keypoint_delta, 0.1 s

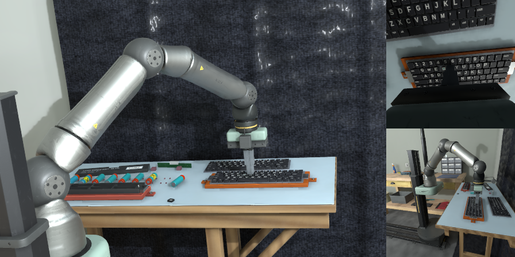R 115 517 1620, 1 100 1, 97 -1 -25, 0. Camera 548, -2 23 97, 99 10 0

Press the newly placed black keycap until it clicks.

R501521501498500498498500498
